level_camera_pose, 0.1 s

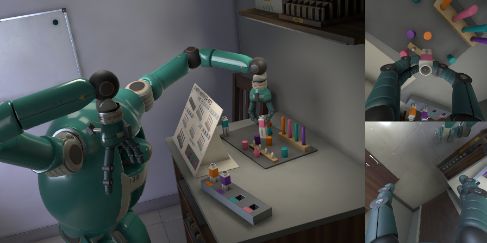R -222 486 920, 0 100 0, 38 0 93, 126, tips 0 -75 146, 12 74 147, -12 74 147. L 241 683 1601, 0 100 1, 84 0 -54, 21, tips 0 19 145, 12 -19 146, -12 -19 146. Base. Camera 832, -5 37 93, 99 14 0
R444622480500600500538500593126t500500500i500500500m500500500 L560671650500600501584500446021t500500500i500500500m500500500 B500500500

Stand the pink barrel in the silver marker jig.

L560670637500600500581500442005t500487495i500511496m500511496
